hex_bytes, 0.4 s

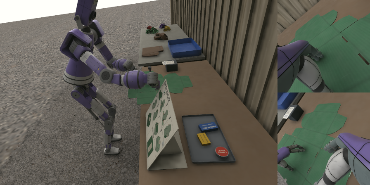R -4 607 1059, -57 50 65, 81 47 36, 96, tips 15 -12 123, 21 104 125, 4 106 125, -13 107 122. L -58 733 1288, 0 100 0, -100 0 3, 96, tips 15 12 123, 21 -106 124, 4 -106 125, -13 -107 122. Base. Camera 1532, -7 53 84, 99 13 0

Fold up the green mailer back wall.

7F47FC7FB80080080000080080080080080080080080080080080080080981383DA4A8017F8000800800800800800800800800800800800800800800800
